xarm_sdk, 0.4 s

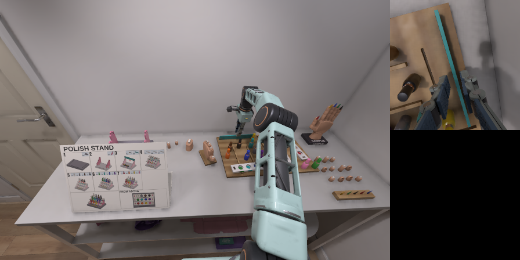R 729 -161 76, 10 0 -99, 99 4 10, 21. Base. Head -2 40. Camera 5 132 713, 76 -3 -65, -3 -100 0
arm.set_servo_cartesian([729.2, -161.0, 76.2, 174.0, 0.2, 92.4])
arm.set_gripper_position(130)
base.move(0.0, 0.0, 0.0)
head.move(-2.0, 40.3)

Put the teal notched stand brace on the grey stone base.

arm.set_servo_cartesian([729.9, -161.1, 47.2, 174.0, 0.2, 92.4])
